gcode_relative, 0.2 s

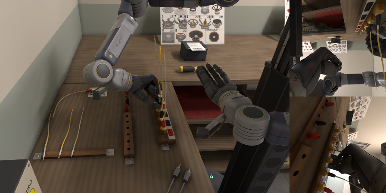R 317 -41 65, -69 38 -62, -48 -88 0, 0, tips 15 35 124, 16 57 125, 7 44 70, -10 40 62, -21 39 56. L 202 -11 196, 34 -82 46, 48 57 66, 0, tips 15 -41 123, 22 -51 126, 4 -50 125, -12 -51 122, -27 -53 109. Base. Camera 466 542 493, -14 -82 -56, -99 15 3

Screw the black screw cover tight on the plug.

T1 G91 G1 X-1.9 Y-0.6 Z-0.8 A0.4 B-0.1 C-20.4 S0.3
T1 M100 (middle) 0.0 0.1 -1.7
T1 M100 (ring) 0.1 -0.1 -1.6
T2 G91 G1 X0.1 Y0.0 Z0.0
